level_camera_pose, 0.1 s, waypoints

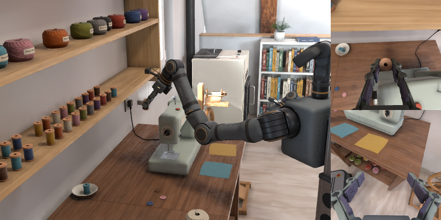R 500 801 2117, -79 60 -14, -22 -6 97, 106. L -99 562 1815, -57 78 27, 33 -9 94, 28. Camera 889, -1 31 95, 100 3 0
R625700779421560486478494597106 L475640704443578527533491594028

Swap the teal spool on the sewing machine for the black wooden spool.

L483634716441576527533491594000
